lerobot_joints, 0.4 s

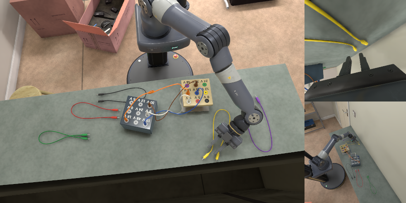R joints -32 85 33 -60 72 -68, 710 192 47, 47 -67 -57, 82 58 0, 26. Torso joints 545. Base. Camera 811 -22 968, -36 -4 -93, 9 99 -8
{"j1.pos": -32.1, "j2.pos": 85.0, "j3.pos": 33.4, "j4.pos": -59.7, "j5.pos": 71.8, "j6.pos": -67.7, "grip.pos": 24, "t1.pos": 545.4, "forward.pos": 0.0, "left.pos": 0.0, "turn_left.pos": 0.0}

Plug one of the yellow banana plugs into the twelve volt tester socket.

{"j1.pos": -31.0, "j2.pos": 86.2, "j3.pos": 32.0, "j4.pos": -60.0, "j5.pos": 70.9, "j6.pos": -68.2, "grip.pos": 24, "t1.pos": 545.3, "forward.pos": 0.1, "left.pos": 0.0, "turn_left.pos": 0.0}
